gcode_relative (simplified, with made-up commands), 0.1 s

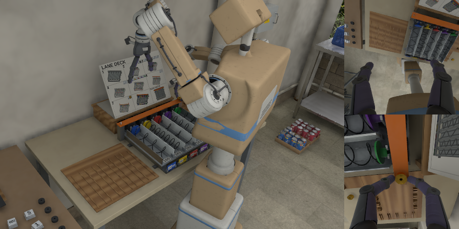R 463 -406 117, 0 0 -100, 92 -40 0, 27, tips 0 -23 145, 0 21 146. L 394 111 495, 0 0 -100, 0 -100 0, 126, tips 0 75 146, 0 -74 147. Base. Camera -306 1108 1105, 39 -74 -55, -85 -52 9

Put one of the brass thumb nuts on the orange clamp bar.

T1 G91 G1 X0.2 Y0.7 Z-0.7 A0.1 B0.0 C12.2 S28.1
T2 G91 G1 X0.3 Y0.2 Z-0.1
